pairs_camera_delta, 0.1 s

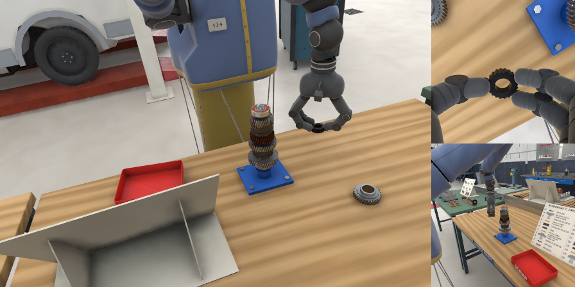R 294 -45 850, 13 80 58, -90 -16 42, 27, tips 0 -27 158, 15 22 160, -15 22 160. Base. Camera 631, -13 -80 -58

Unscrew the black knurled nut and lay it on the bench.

position x=+9 y=+53 z=+38 rotation rx=+1.5 ry=+11.5 rz=+7.8 grip=-15 thumb thumb_x=+0 thumb_y=+9 thumb_z=-4 index index_x=+0 index_y=-11 index_z=-5 middle middle_x=+0 middle_y=-10 middle_z=-4 | base forward=+0 left=+0 turn_left=+0.0
